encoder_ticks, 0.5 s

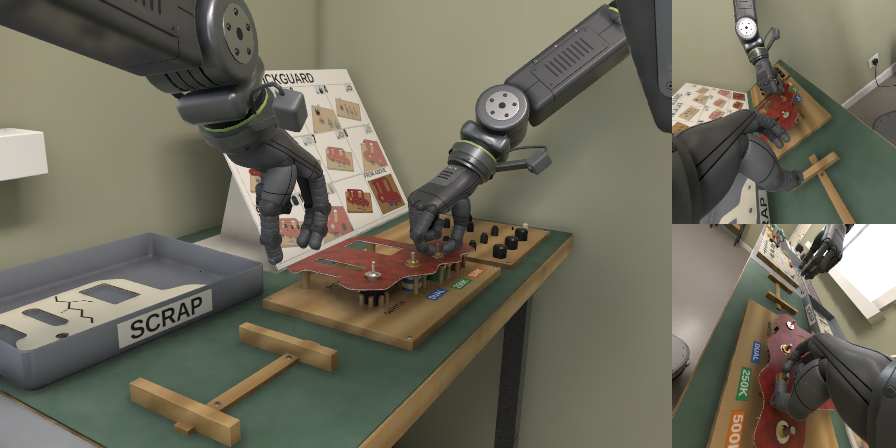R joints 91 39 -127 102 124 -19 -56, 446 -77 30, 1 7 -100, 9 99 7, 4, tips 14 28 90, 15 52 90, 6 36 58, -8 33 52, -18 33 47. L joints 82 73 -104 129 83 -39 -14, 383 178 108, 0 0 -100, -38 92 0, 40, tips 13 -13 104, 20 -66 105, 6 -65 105, -8 -34 56, -18 -33 50. Torso joints 794. Base. Camera -68 461 273, 78 -57 -26, -59 -81 1
3078,2493,598,3205,3453,1833,1416,4,14,28,90,15,52,90,6,36,58,-8,33,52,-18,33,47,2980,2875,868,3513,2996,1607,1885,40,13,-13,104,20,-66,105,6,-65,105,-8,-34,56,-18,-33,50,794,0,0,2048

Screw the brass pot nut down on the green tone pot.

2952,2340,793,2901,3530,1242,808,5,14,28,90,15,53,90,6,36,60,-8,33,54,-18,33,48,2977,2875,865,3511,2991,1611,1885,39,13,-13,104,20,-65,105,5,-66,105,-9,-34,56,-17,-33,50,797,0,0,2048
